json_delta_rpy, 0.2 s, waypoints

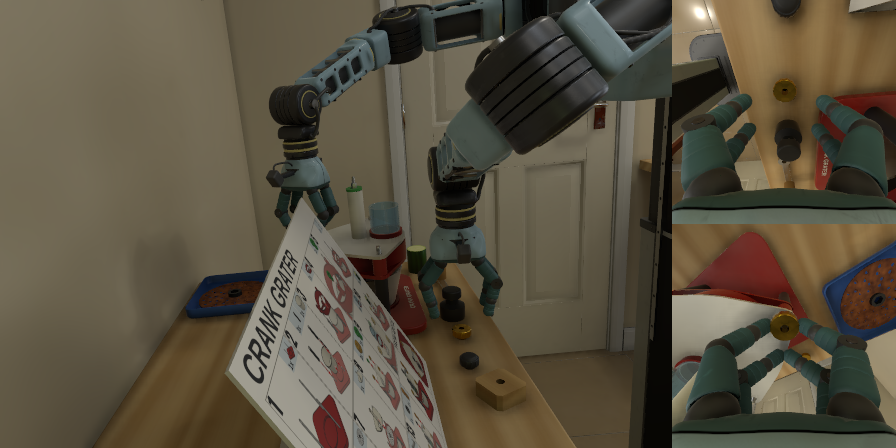R 550 -75 155, 0 0 -100, 85 -52 1, 23, tips 19 -19 131, 19 20 131, -19 6 126, -19 -6 126. L 317 58 48, 0 1 -100, 99 -11 0, 66, tips 18 41 131, 19 -41 131, -19 -41 131, -19 41 131. Base. Camera 481 814 414, 2 -96 -27, -99 0 -10

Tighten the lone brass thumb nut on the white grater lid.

{"right": {"position": {"x": -8.2, "y": 9.8, "z": 0.3}, "rotation": {"roll": -0.1, "pitch": 0.0, "yaw": -40.5}, "grip": 0.08, "thumb": {"thumb_x": 0.0, "thumb_y": 13.4, "thumb_z": -4.7}, "index": {"index_x": 0.0, "index_y": -20.0, "index_z": -7.9}, "middle": {"middle_x": 0.0, "middle_y": -6.0, "middle_z": -3.0}, "ring": {"ring_x": 0.0, "ring_y": 6.0, "ring_z": -2.8}}, "left": {"position": {"x": -0.1, "y": 0.0, "z": 0.1}, "rotation": {"roll": 0.0, "pitch": 0.2, "yaw": -0.4}, "grip": 0.60, "thumb": {"thumb_x": 0.0, "thumb_y": 0.4, "thumb_z": -0.1}, "index": {"index_x": 0.0, "index_y": -1.0, "index_z": 0.0}, "middle": {"middle_x": 0.0, "middle_y": 0.1, "middle_z": 0.1}, "ring": {"ring_x": 0.0, "ring_y": -0.3, "ring_z": 0.0}}, "base": {"forward": 0.1, "left": 0.2, "turn_left": 0.0}}
